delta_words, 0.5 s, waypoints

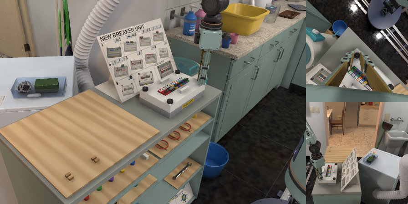R 258 584 1101, 0 100 0, -8 0 -100, 23. Base. Camera 1511, 3 55 83, 100 -6 0

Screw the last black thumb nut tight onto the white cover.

R up 1 cw 19 open 10 B500500500
